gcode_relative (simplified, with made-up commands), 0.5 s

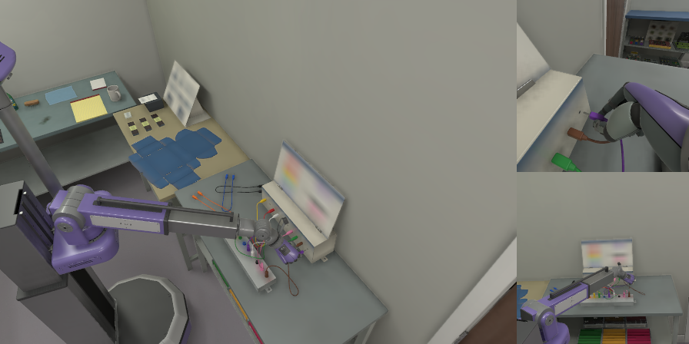R 863 -298 75, 52 27 -81, 23 -96 -17, 0, tips 17 39 122, 16 61 122, 7 32 70, -8 29 64, -17 31 56. Base. Camera 467 -1046 1392, 21 68 -70, 95 -32 -3

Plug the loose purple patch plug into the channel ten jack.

G91 G1 X10.4 Y2.6 Z-2.2 A0.0 B-0.2 C0.8 S0.0
